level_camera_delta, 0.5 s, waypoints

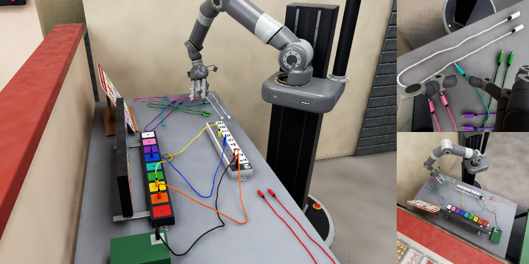R 25 694 1662, 20 95 -23, -28 -17 -94, 23, tips 0 -24 158, 30 122 159, 0 22 160, -30 125 157. Base. Camera 1535, -1 48 88, 100 1 0

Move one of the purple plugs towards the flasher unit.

R500490499500500500499t500500501i500502498m500500500r500500500 B500500500
